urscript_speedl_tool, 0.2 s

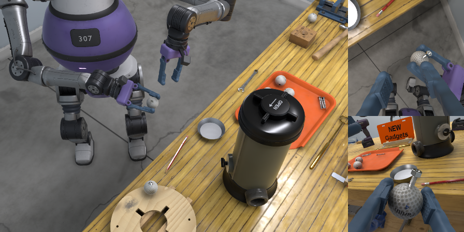R -50 959 873, 94 17 -30, -34 48 -81, 36. L 3 858 894, -17 96 -22, -79 -27 -55, 41. Camera 1059, 2 76 65, 100 -2 0

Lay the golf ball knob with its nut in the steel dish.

speedl(in_tool([0.021, 0.018, -0.050, -0.03, 0.04, 0.72]), a=5) # right
rq_move(255) # right
speedl(in_tool([-0.039, 0.032, -0.021, -0.27, 0.32, 0.43]), a=5) # left
rq_move(152) # left
